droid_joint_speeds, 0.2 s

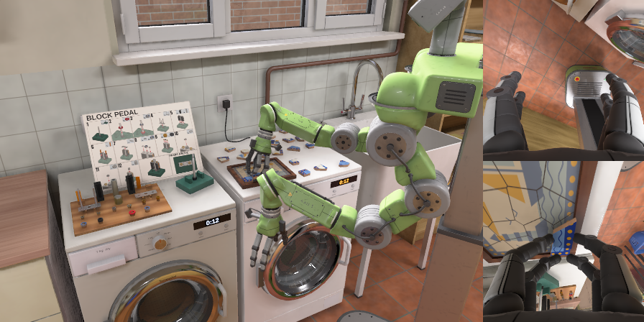R joints -6 19 54 34 158 122 2, 629 -49 897, 9 35 -93, -85 52 11, 27, tips 18 -21 147, 18 22 147, -18 12 144, -18 -12 144. L joints 11 -38 65 84 57 -144 135, 381 258 810, 0 0 -100, 0 -100 0, 126, tips 18 74 147, 18 -74 147, -18 -74 147, -18 74 147. Torso joints 668. Base. Camera -82 1109 1603, 50 -75 -43, -83 -55 -1

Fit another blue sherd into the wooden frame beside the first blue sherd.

[0.00, 0.00, -0.06, 0.01, 0.04, -0.08, 0.02, 0.91, 0.000, 0.000, 0.000, 0.000, 0.000, 0.000, 0.000, 0.000, 0.000, 0.000, 0.000, 0.000, 0.00, 0.00, 0.00, 0.00, 0.00, 0.00, 0.00, 0.00, 0.000, 0.000, 0.000, 0.000, 0.000, 0.000, 0.000, 0.000, 0.000, 0.000, 0.000, 0.000, 0.000, 0.000, 0.000, 0.00]
